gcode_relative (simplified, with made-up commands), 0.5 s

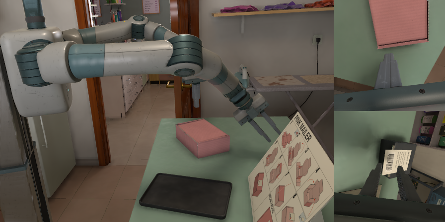R 871 -267 124, 60 -22 -77, 72 -27 64, 36. L 704 129 152, 0 0 -100, -99 -11 0, 0. Base. Camera 228 -1166 610, 23 92 -33, 96 -26 -6

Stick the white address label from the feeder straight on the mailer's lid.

T1 G91 G1 X-0.1 Y-0.1 Z-1.3
T2 G91 G1 X1.0 Y0.6 Z-0.9
